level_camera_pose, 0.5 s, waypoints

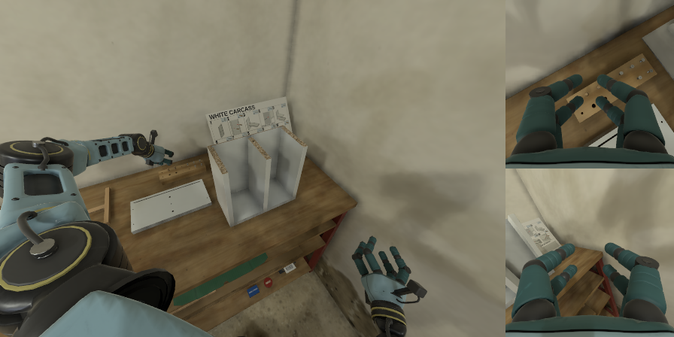R 330 498 225, 33 2 94, 90 30 -32, 40, tips 18 -28 131, 19 28 131, -19 28 131, -19 -28 131. L -390 550 652, 5 81 59, 100 0 -9, 19, tips 19 18 131, 19 -18 131, -19 -17 131, -19 17 131. Base. Head 34 43. Camera 656, 0 68 73, 100 0 0
R582624306533502594590530468040t500500500i500500500m500500500r500500500 L403637413505581559600500491019t500500500i500500500m500500500r500500500 B500500500 E500500

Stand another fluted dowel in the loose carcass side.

Rt500500499 L401641416505579561600500491020i500499500
